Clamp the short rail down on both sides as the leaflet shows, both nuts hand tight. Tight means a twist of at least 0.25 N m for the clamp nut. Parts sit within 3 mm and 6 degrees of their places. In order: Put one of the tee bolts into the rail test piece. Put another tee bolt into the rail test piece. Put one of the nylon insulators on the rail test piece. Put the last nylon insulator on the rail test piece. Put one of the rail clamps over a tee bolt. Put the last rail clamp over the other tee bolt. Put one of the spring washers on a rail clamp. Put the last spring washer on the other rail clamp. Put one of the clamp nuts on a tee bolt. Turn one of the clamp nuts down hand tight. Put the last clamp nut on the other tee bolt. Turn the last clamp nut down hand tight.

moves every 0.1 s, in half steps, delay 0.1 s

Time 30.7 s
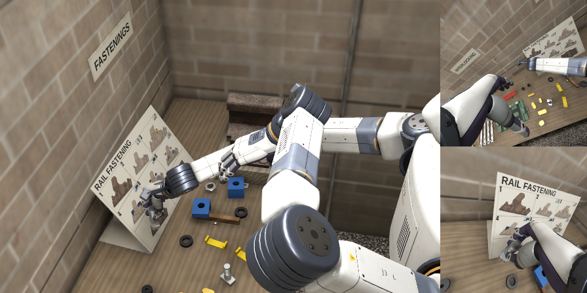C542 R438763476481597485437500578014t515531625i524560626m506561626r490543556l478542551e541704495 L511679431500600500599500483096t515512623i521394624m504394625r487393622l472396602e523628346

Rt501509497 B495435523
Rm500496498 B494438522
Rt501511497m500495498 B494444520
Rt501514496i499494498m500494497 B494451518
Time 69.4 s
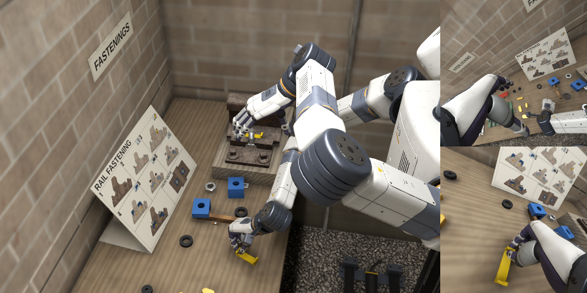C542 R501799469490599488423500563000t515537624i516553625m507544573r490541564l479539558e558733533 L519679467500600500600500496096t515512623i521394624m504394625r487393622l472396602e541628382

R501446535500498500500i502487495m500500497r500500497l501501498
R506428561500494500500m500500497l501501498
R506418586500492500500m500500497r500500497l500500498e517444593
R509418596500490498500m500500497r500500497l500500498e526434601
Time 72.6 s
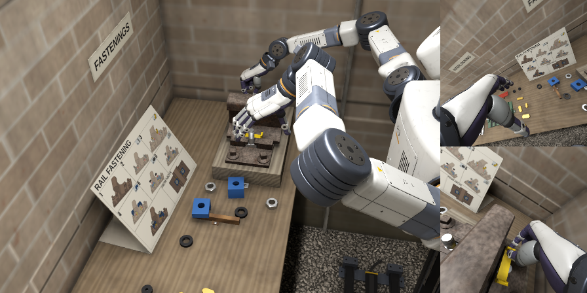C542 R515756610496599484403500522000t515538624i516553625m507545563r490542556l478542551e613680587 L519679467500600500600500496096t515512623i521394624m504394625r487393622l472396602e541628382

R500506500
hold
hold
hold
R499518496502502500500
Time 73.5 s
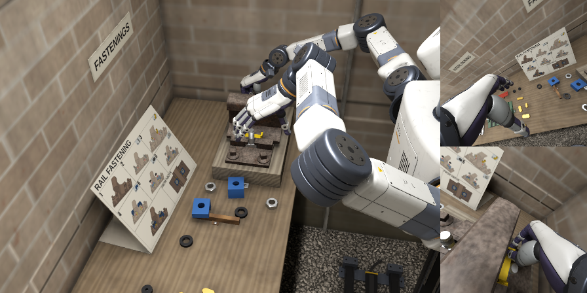C542 R514763608496599485403500526000t515538624i516553625m507545563r490542556l478542551e611682587 L519679467500600500600500496096t515512623i521394624m504394625r487393622l472396602e541628382

R500540498
R500530500e484506500
R500524500
R498514500500494500500
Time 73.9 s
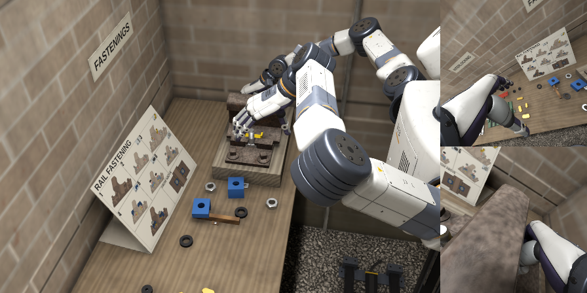C542 R514772608496599485404500528000t515538624i516553625m507545563r490542556l478542551e608685587 L519679467500600500600500496096t515512623i521394624m504394625r487393622l472396602e541628382

R502512500500490498500
R502506502500490500500
R502504500500492500500t502510497i502491497r500501500
Rt501503499i501497499
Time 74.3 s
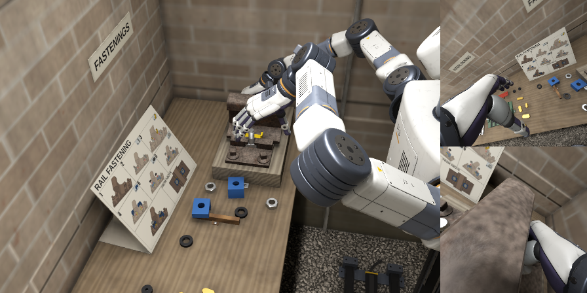C542 R514774608496599485403500523000t515538624i516554625m507545563r490542556l478542551e606686586 L519679467500600500600500496096t515512623i521394624m504394625r487393622l472396602e541628382

R500500500t500499500i500501500r500499500
Rt499497500i499503500r500499500
Rt499495500i499505500
Rt500493500i499509500m500499505r500500503l500498504
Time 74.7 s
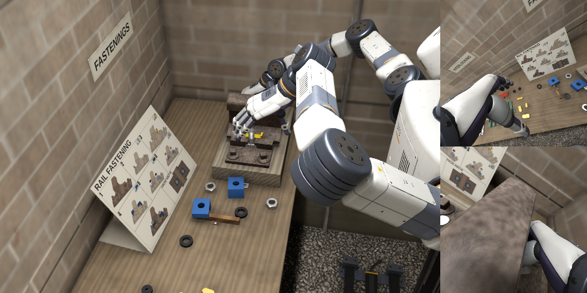C542 R514774608497599485402500521000t515536624i516556626m507545563r490542556l478542551e606686586 L519679467500600500600500496096t515512623i521394624m504394625r487393622l472396602e541628382

Rt500494500i499506500m500499504r500499504l500499503
Rt500495500m500499507r500499507l501498505
Rm500500504l500500503
Rt500499500m499501504r500500504l500500503
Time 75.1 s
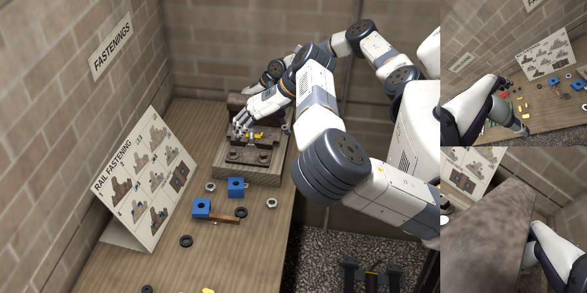C542 R514774608497599485402500521009t515530624i515563625m507544567r490541560l478540554e606686586 L519679467500600500600500496096t515512623i521394624m504394625r487393622l472396602e541628382

Rt500501500m499500502l500500502
Rm500500502r500500502
Rm500500502l501500501
Rm500500502l501500501
R500488500m500500502
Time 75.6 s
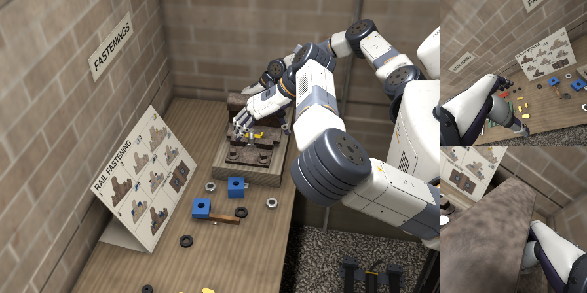C542 R514774608497599485402500521009t515529624i515563625m506544573r490540566l478540559e606686586 L519679467500600500600500496096t515512623i521394624m504394625r487393622l472396602e541628382

R500466500l500499501
R500432498t500501500
R501402496
R497382492
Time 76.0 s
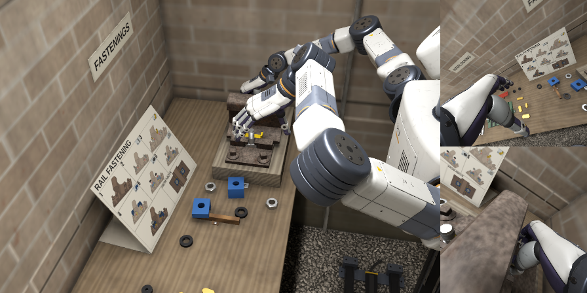C542 R514765607497599485402500521009t515530624i515563625m506544574r490540566l478539560e609683587 L519679467500600500600500496096t515512623i521394624m504394625r487393622l472396602e541628382

R496378485500498500500
R495396477502498498500
R494420469504498499500
R489448450506496499500
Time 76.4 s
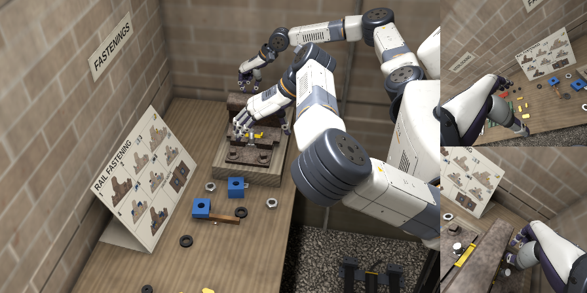C542 R514742604497599487402500521008t515530624i515563625m506544574r490540566l478539560e616677587 L519679467500600500600500496096t515512623i521394624m504394625r487393622l472396602e541628382

R485468421508492499500
R480490394510490497500
R476506380512490498500
R475526375514490498500
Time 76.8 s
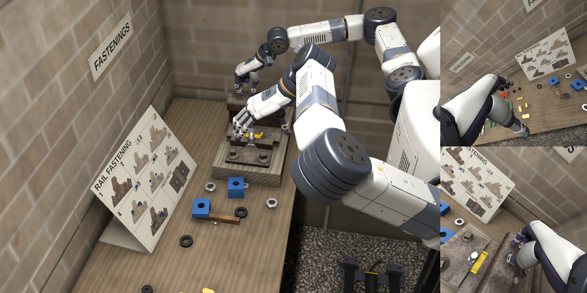C542 R510736587499600494401500515008t515530624i515563625m506544574r490540566l478539560e617676587 L519679467500600500600500496096t515512623i521394624m504394625r487393622l472396602e541628382

R476542380514490498500
R480558386512492498500
R480572394512492500500
R481584402512492500500e435544487
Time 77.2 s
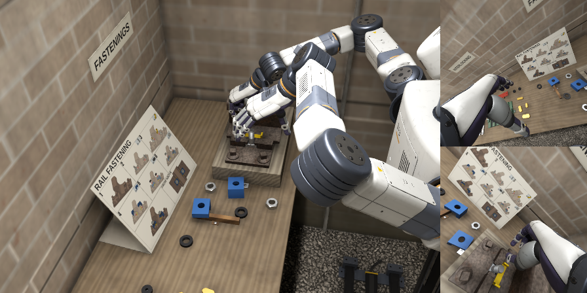C542 R505746563501600504400500509008t515530624i515563625m506544574r490540566l478539560e608681587 L519679467500600500600500496096t515512623i521394624m504394625r487393622l472396602e541628382

R482592409510492499500e432544482
R483594417508494501500e435552477
R486598425508494501500
R490590438508496499500
